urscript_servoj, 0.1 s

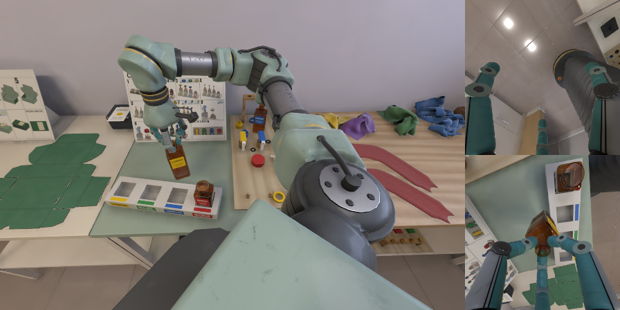R joints 91 51 -79 110 -130 125 113, 461 -264 204, 0 0 -100, 14 99 0, 19, tips 0 -18 146, 16 8 146, -14 8 146. L joints 127 86 -100 124 -128 142 -74, 304 430 276, 0 0 -100, 50 -87 0, 142, tips 0 82 147, 71 -41 147, -71 -41 147. Torso joints 356. Base. Head -52 47. Camera 74 -62 590, 41 -53 -74, -79 -61 0
servoj([1.5877, 0.8938, -1.3861, 1.9147, -2.2608, 2.1859, 1.9717]) # right
rq_move(222) # right
set_thumb([0.000, -0.018, 0.146]) # right
set_index([0.016, 0.008, 0.146]) # right
set_middle([-0.014, 0.008, 0.146]) # right
servoj([2.2174, 1.4969, -1.7524, 2.1698, -2.2312, 2.4868, -1.2963]) # left
rq_move(0) # left
set_thumb([0.000, 0.082, 0.147]) # left
set_index([0.071, -0.041, 0.147]) # left
set_middle([-0.071, -0.041, 0.147]) # left
set_torso([0.356])
set_base([0.000, 0.000, 0.0000])
set_head([-0.9089, 0.8263])

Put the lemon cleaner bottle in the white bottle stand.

servoj([1.5860, 0.6726, -1.3808, 1.7162, -2.3095, 2.2076, 2.1352]) # right
rq_move(248) # right
set_thumb([0.001, -0.002, 0.138]) # right
set_index([-0.003, -0.002, 0.135]) # right
set_middle([0.002, -0.004, 0.136]) # right
servoj([2.2178, 1.4979, -1.7522, 2.1699, -2.2311, 2.4870, -1.2971]) # left
set_base([0.000, 0.000, 0.0002])
set_head([-0.9067, 0.8261])
